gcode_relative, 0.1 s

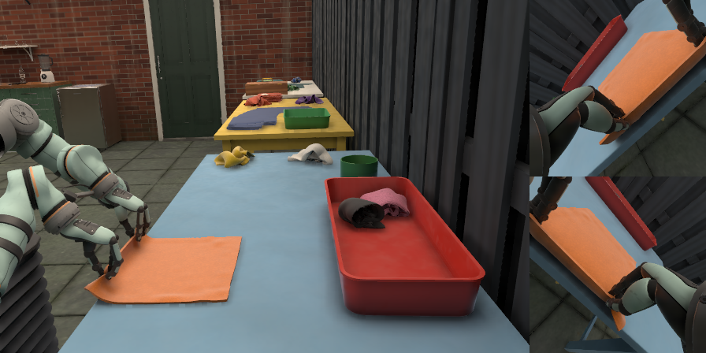R 436 -77 37, 6 0 -100, 100 0 6, 2, tips 12 29 104, 18 42 105, 4 44 105. L 436 85 36, 6 1 -100, -100 0 -6, 0, tips 12 -31 106, 17 -44 106, 4 -41 106. Base. Camera 780 -773 425, -6 96 -29, 100 5 -4

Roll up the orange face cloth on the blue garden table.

T1 G91 G1 X2.3 Y0.1 Z-0.1 A0.2 B3.7 C0.0 S0.3
T2 G91 G1 X2.7 Y-0.4 Z-0.5 A0.3 B3.8 C0.0 S0.0
